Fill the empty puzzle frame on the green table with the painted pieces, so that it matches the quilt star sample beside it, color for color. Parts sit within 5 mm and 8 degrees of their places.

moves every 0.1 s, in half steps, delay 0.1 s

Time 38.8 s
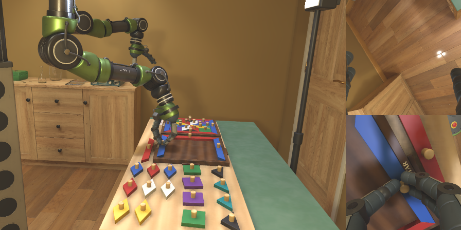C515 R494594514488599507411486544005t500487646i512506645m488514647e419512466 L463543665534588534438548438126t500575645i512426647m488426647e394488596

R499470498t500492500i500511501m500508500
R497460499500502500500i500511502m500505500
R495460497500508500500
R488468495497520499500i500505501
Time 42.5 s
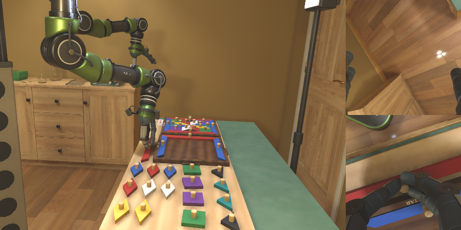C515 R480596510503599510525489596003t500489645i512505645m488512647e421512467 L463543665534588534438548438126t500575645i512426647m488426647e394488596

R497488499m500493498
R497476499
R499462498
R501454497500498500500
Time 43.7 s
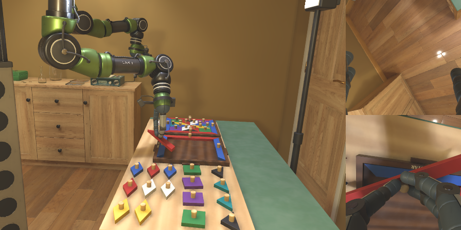C515 R493583502496599511473489596003t500488645i512505645m488512647e418512467 L463543665534588534438548438126t500575645i512426647m488426647e394488596

R570500455499420498500
R570498457499420498500
R571498459501420497500
R569500460501420497500
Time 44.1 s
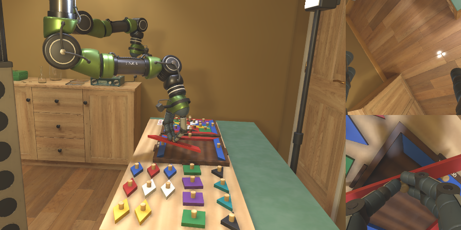C515 R506583494491599508431489571003t500488645i512505645m488512647e419512469 L463543665534588534438548438126t500575645i512426647m488426647e394488596

R563508461499428498500
R556514466499438496500
R542520474499454496500
R528522483501468497500
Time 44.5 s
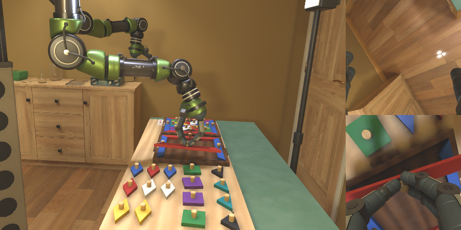C515 R517585487489599504407489536003t500488645i512505645m488512647e423513472 L463543665534588534438548438126t500575645i512426647m488426647e394488596

R514522491499482498500
R503522495500492500500
R497514499
hold
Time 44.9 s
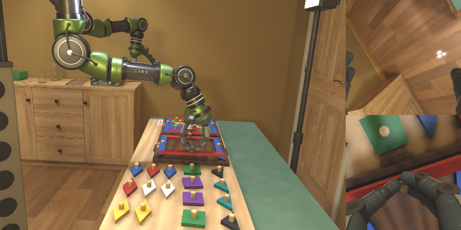C515 R520590486489599503404489525003t500488645i512505645m488512647e426513472 L463543665534588534438548438126t500575645i512426647m488426647e394488596

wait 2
R497500499502500499500
R497502499506500500500
R499504498509500501500
R499504498
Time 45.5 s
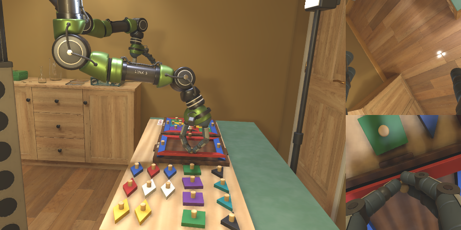C515 R520590486489599504404489525003t500488645i512505645m488512647e426513472 L463543665534588534438548438126t500575645i512426647m488426647e394488596

R499506498503500501500
R497510499
R497512499
R497510499
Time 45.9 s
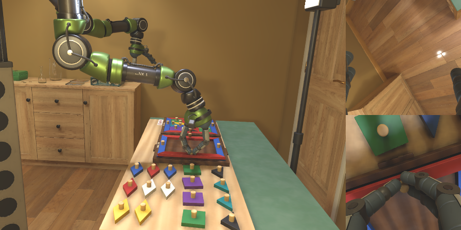C515 R520592486488599507404487525003t500488645i512505645m488512647e426513472 L463543665534588534438548438126t500575645i512426647m488426647e394488596

R497510499
R497510497
R497508497
R499504498
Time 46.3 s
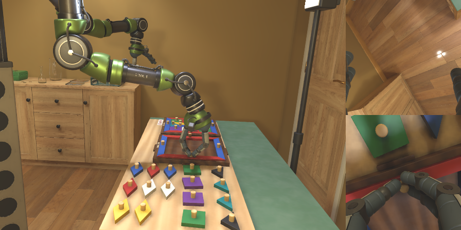C515 R519594486488599507404487525003t500488645i512505645m488512647e427513473 L463543665534588534438548438126t500575645i512426647m488426647e394488596

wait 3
Rt500502500m500496499
R497500499500502500500t500499500m500499500
R497500499500504500500t500498500i500502500m500501500
R497498499500504500500t500497500i500503500m500503500
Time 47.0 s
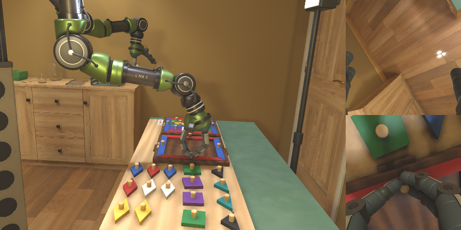C515 R520594485489599507404487525003t500489646i512505645m488512648e427513473 L463543665534588534438548438126t500575645i512426647m488426647e394488596

R497490499t500496499i500505500m500504499
R497482499t500492500i500511501m500508499
R499468498i500511501m500506499
R499460496i500510501
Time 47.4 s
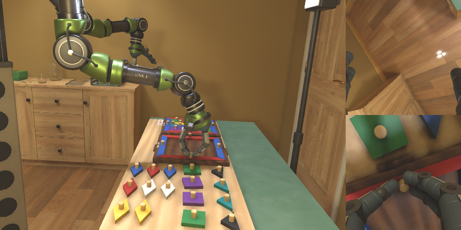C515 R519593485489599507405487527012t500484645i512510645m488516647e426513472 L463543665534588534438548438126t500575645i512426647m488426647e394488596

R498460482498502501500i500506501
R496468459497506499500
R493480425496514499500
R491490392496524499500
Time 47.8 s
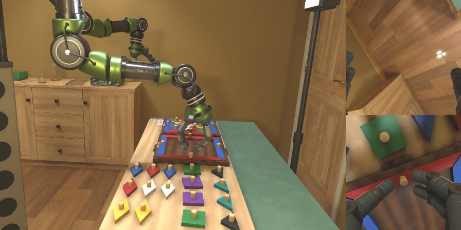C515 R519587483489599506405488528024t500479645i512519646m488520647e425513472 L463543665534588534438548438126t500575645i512426647m488426647e394488596

R492496373496530499500
R492500368496532499500
R491508377496530499500
R491514392497528499500
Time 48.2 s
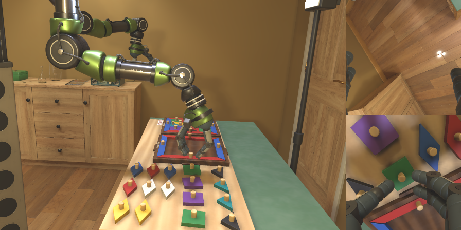C515 R518586462490599506411489543024t500479645i512519646m488520647e423513473 L463543665534588534438548438126t500575645i512426647m488426647e394488596

R493520418497520499500
R495522445498514501500
R497516471
hold
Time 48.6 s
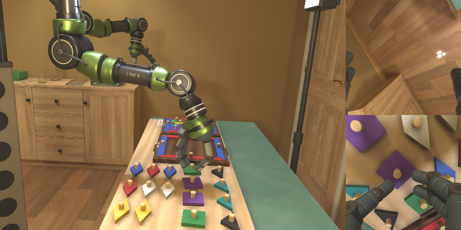C515 R517589446491599507418489556024t500479645i512519646m488520647e425513473 L463543665534588534438548438126t500575645i512426647m488426647e394488596

R499500496
hold
hold
R499514498499500498500t500505500i500495500m500495500
R501528496
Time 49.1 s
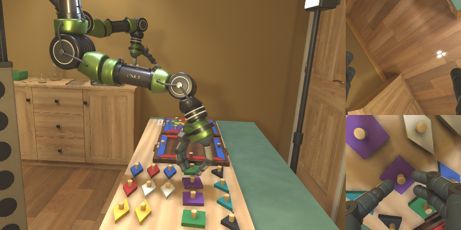C515 R517590445491599506418489557024t500479645i512519646m488520647e426513473 L463543665534588534438548438126t500575645i512426647m488426647e394488596

R501532496t500505500i500495500m500495500
R499526498t500505500i500495500m500495500
R498516501t500505500i500495500m500495500
Rt500505500i500495500m500495500
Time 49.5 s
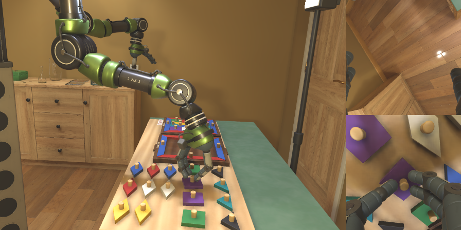C515 R517595444492599506418490557013t500484645i512514647m488515647e428513473 L463543665534588534438548438126t500575645i512426647m488426647e394488596

Rt500505500i500495500m500495500
Rt500500499i500495500m500499500
R497500499t500499500i500495500
Rt500503499i500499500m500497499
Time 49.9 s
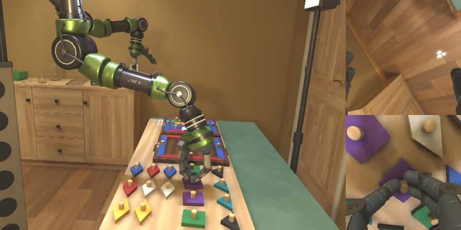C515 R517596445492599506418490557006t500488646i512509647m488513647e428513472 L463543665534588534438548438126t500575645i512426647m488426647e394488596

Rt500507498i500498498m500495498
Rm500494498
hold
hold
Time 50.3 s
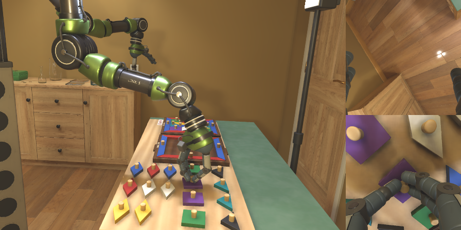C515 R517596445492599506418490557003t500489645i512506645m488513647e428513472 L463543665534588534438548438126t500575645i512426647m488426647e394488596

R497486499
R497474499
R498460501
R497454503
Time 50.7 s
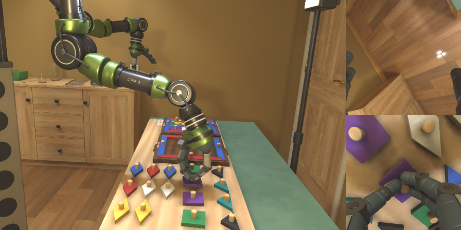C515 R517594444492599506418490557002t500490645i512505645m488513647e427513473 L463543665534588534438548438126t500575645i512426647m488426647e394488596

R495452516500502500500
R489458537
R476472572500504500500
R468486604500506500500
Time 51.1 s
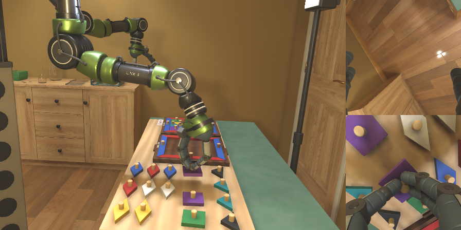C515 R517586447492600506419490557002t500490645i512505645m488513647e424513473 L463543665534588534438548438126t500575645i512426647m488426647e394488596

R462494625501506502500
R461498631501508502500
R460500632502508499500
R460500628502508499500
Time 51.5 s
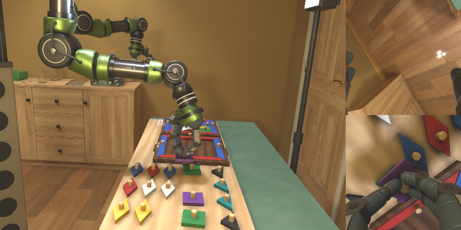C515 R511585468492599506421490560002t500490645i512505645m488513647e417512472 L463543665534588534438548438126t500575645i512426647m488426647e394488596

R463504616502506499500
R469508602503506501500
R476516579
R485520553
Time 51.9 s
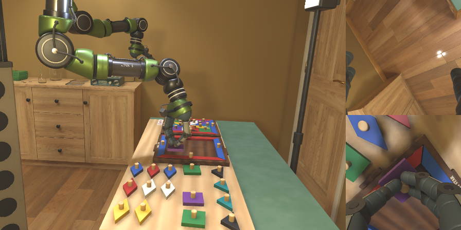C515 R505586489492600506423490564002t500490645i512505645m488513647e415512468 L463543665534588534438548438126t500575645i512426647m488426647e394488596

R492524528
R495524510
R496516501
Rm500493497
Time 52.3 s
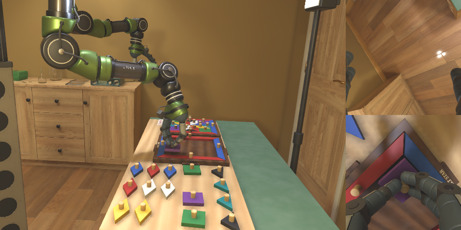C515 R503590497492599507424489564002t500490645i512505645m488513647e418512468 L463543665534588534438548438126t500575645i512426647m488426647e394488596

hold
hold
R499500498502500499500
R501502497506498498500
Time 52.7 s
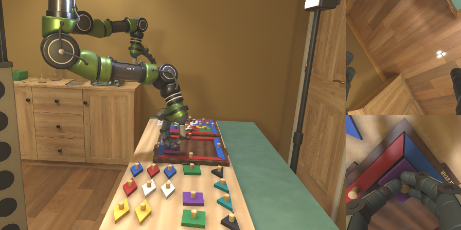C515 R503591497492599507424489564002t500490645i512505645m488512647e418512468 L463543665534588534438548438126t500575645i512426647m488426647e394488596

R501506497
R499508498504498499500
R497512497
R497512497
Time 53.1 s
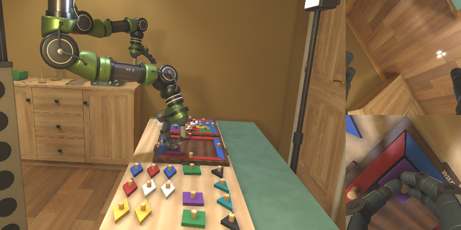C515 R503592497492599510423488563002t500490645i512505645m488512647e417512468 L463543665534588534438548438126t500575645i512426647m488426647e394488596

R497512497
R497510499
R495508497
hold
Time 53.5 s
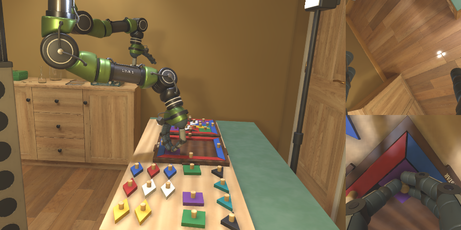C515 R503594496492599510423488563002t500490645i512505645m488512647e417512468 L463543665534588534438548438126t500575645i512426647m488426647e394488596

R497502499
hold
hold
R497500499500502500500t500502499m500495498
Rt500501500m500498500
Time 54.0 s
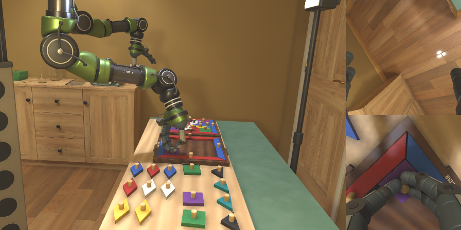C515 R503594496492599510423488563002t500490645i512505645m488513647e417512468 L463543665534588534438548438126t500575645i512426647m488426647e394488596

R497500499500504500500t500499500i500501500m500501500
R497498499t500498500i500503500m500502500
R497492499t500497500i500504500m500503500
R499482498500502500500t500496500i500505500m500504500
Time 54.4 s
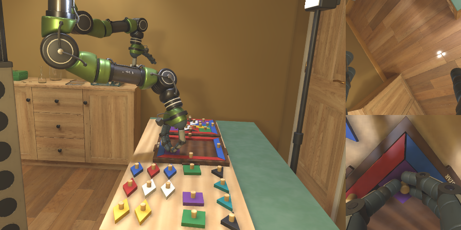C515 R503594496493599510424488564005t500488645i512507645m488515647e417512468 L463543665534588534438548438126t500575645i512426647m488426647e394488596

R499468498t500492500i500511501m500507499
R499460496i500510501m500504499
R502460480i500509501
R507468456498500501500t500497500i500505501
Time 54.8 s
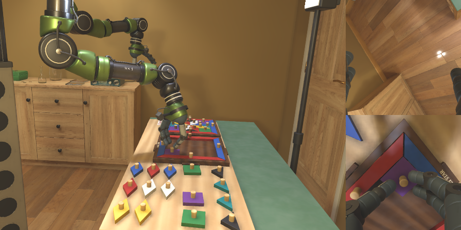C515 R503589496493599510425488565020t500481645i512516646m488520646e416512468 L463543665534588534438548438126t500575645i512426647m488426647e394488596

R515480414496506501500
R523490378496514501500
R526496356496520501500
R528498349496520499500
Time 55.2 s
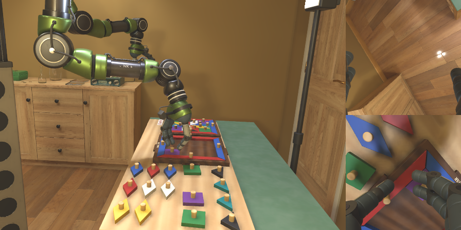C515 R506586480492599509428488569024t500479645i512520646m488520646e414512469 L463543665534588534438548438126t500575645i512426647m488426647e394488596

R528500347496520499500
R528500347497522499500
R527500345498522501500
R528500347497522499500
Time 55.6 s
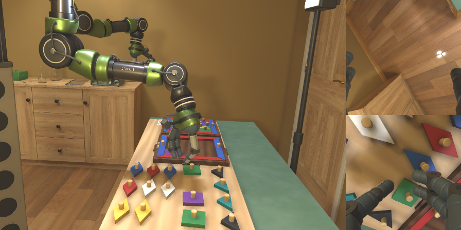C515 R511586453493599509438489578024t500479645i512520646m488520646e418512474 L463543665534588534438548438126t500575645i512426647m488426647e394488596

R525506360497520499500
R521514378497516499500
R515520407498512501500
R509520436498508501500
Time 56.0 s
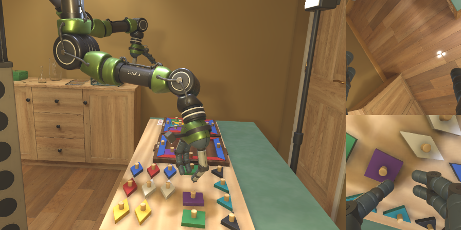C515 R515587429494599509447489584024t500479645i512520646m488520646e429513472 L463543665534588534438548438126t500575645i512426647m488426647e394488596

R504514467
hold
hold
hold
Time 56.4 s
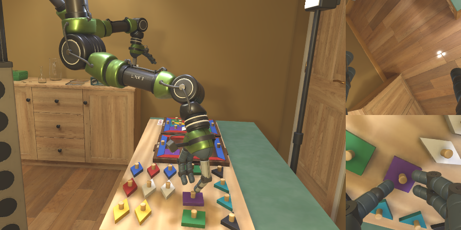C515 R516590423494599509450489586024t500479645i512520646m488520646e434512469 L463543665534588534438548438126t500575645i512426647m488426647e394488596

hold
hold
R497514499t500505500i500496500m500496500
R496530499499502498500
R496534501i500496500m500496500
